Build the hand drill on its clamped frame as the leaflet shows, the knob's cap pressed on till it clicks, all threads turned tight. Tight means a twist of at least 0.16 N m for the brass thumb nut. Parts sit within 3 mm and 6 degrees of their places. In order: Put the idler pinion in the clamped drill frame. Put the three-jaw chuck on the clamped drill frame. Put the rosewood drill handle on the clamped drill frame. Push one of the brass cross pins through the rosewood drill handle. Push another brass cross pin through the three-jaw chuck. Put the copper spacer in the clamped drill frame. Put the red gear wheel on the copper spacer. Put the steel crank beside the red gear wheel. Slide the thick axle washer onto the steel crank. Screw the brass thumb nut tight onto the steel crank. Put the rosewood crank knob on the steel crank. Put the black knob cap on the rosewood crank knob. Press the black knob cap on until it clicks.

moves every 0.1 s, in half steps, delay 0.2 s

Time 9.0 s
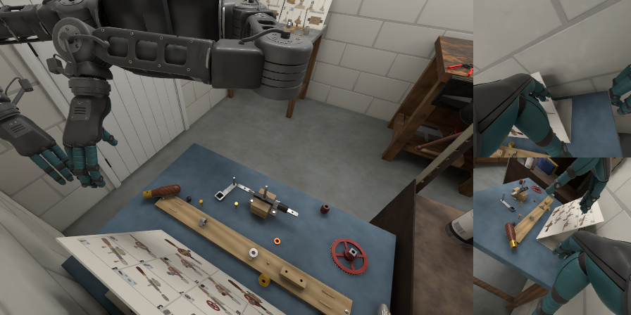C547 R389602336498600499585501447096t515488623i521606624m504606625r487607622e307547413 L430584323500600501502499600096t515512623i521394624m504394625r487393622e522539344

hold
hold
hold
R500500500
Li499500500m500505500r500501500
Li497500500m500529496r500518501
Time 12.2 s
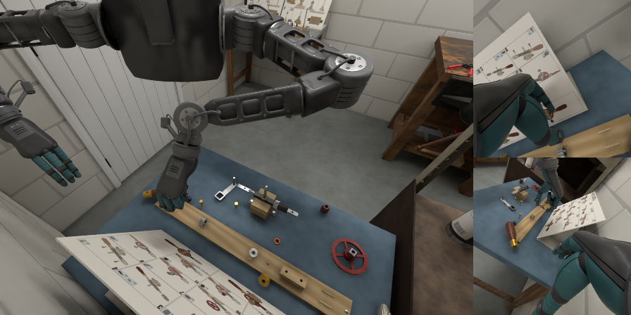C547 R389603336499600499585501447096t515488623i521606624m504606625r487607622e307549413 L467619319500600501540499592019t515478624i516431625m506456574r491460566e563555362

L547560495500512500500t500502500
L537556496
L521548497500502500500
L509536497
L501518499
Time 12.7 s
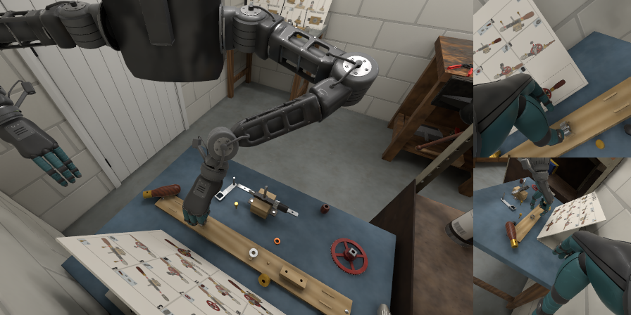C547 R389603336499600499585501447096t515488623i521606624m504606625r487607622e307550413 L479635318500600501550499586023t515480624i515427626m506457574r490459566e572561372

L500506500
hold
hold
L499510501
L496520501499502499500
L497526500e493504493
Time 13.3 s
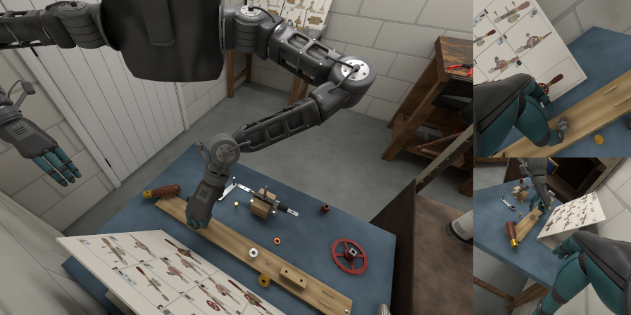C547 R389603336498600499585501447096t515488623i521606624m504606625r487607622e307550413 L479638318500600501550499586023t515480624i515427626m506457574r490459566e572562372

L500524500
L501520499
L500516503
L499508501
hold
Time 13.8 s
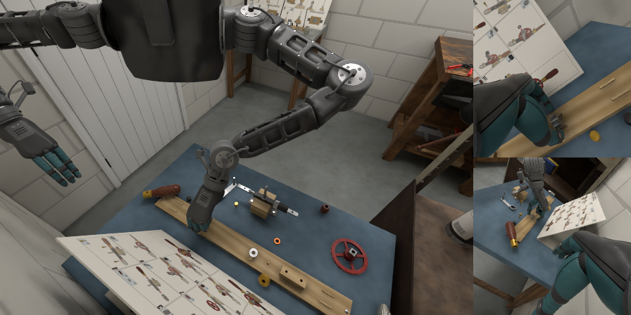C547 R389603336498600499585501447096t515488623i521606624m504606625r487607622e307550413 L479644318501600500551499586023t515480624i515427626m506457574r490459566e571563371

hold
Lt500495500i500506500
hold
Li500506499
Lt500496500i500507499
Li500506500
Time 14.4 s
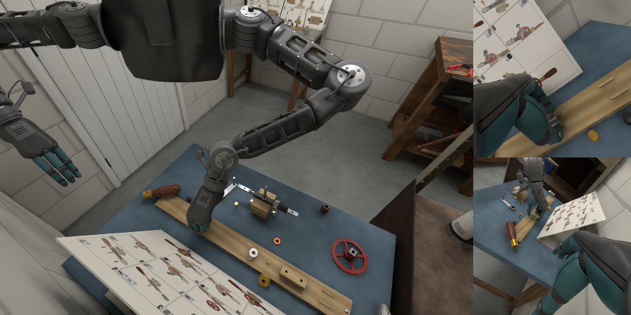C547 R389603336498600499585501447096t515488623i521606624m504606625r487607622e307550413 L479644318501600500551499586017t515476624i515432626m506457574r490459566e571564371

Lt500496500i500504500
Lt500499500i500499500
Lt500495499i501504499m500500499r500500499
Lt500491498i501508498m500500497r500500497
Lt501489497i502511497
